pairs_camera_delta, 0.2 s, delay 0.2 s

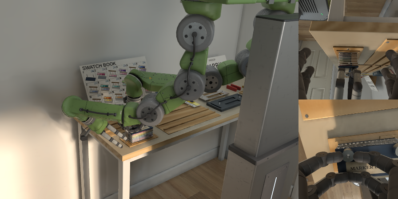R -79 144 1357, -8 89 44, 85 -17 50, 14, tips 19 -15 130, 18 15 130, -18 5 130, -18 -6 129. L -155 154 1296, 54 50 68, -60 -33 73, 126, tips 18 72 147, 18 -72 147, -18 -71 147, -18 71 147. Base. Camera 711, 4 -92 -39

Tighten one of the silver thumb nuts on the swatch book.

R: position x=+1 y=+2 z=+1 rotation rx=-0.1 ry=+0.1 rz=-0.2 grip=+13 thumb thumb_x=+0 thumb_y=-8 thumb_z=+0 index index_x=+0 index_y=+8 index_z=+0 middle middle_x=+0 middle_y=+10 middle_z=+0 ring ring_x=+0 ring_y=-10 ring_z=+0 | L: position x=+0 y=+0 z=+0 thumb thumb_x=+0 thumb_y=+0 thumb_z=+0 index index_x=+0 index_y=+0 index_z=+0 middle middle_x=+0 middle_y=+0 middle_z=+0 ring ring_x=+0 ring_y=+0 ring_z=+0
